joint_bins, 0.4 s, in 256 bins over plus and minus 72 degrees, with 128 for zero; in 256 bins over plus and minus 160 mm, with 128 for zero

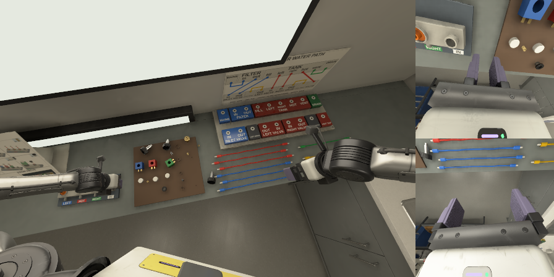R joints -47 138 19 135 84 -38 46, 370 -269 331, 7 5 -100, 52 -85 -1, 94. L joints 44 86 -108 125 39 -45 81, 190 428 107, 0 0 -100, 34 -94 0, 23. Torso joints 614. Base. Head 12 69. Camera 215 12 837, 36 8 -93, 21 -98 0

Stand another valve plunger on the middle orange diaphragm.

128 128 128 128 128 128 128 255 135 99 126 134 123 103 155 63 128 128 128 128 128 128
